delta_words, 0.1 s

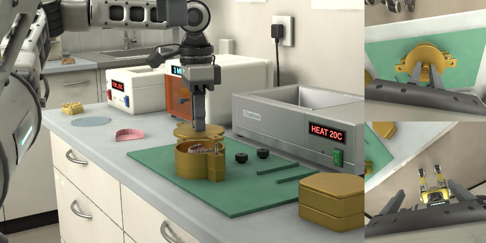R -14 22 625, 0 100 0, 13 0 -99, 110. L 21 255 1061, 0 100 0, -14 -1 99, 21. Base. Camera 1271, -1 23 97, 100 4 0

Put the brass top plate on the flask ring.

R right 0 L down 1 tipaway 0 close 8 B500500500
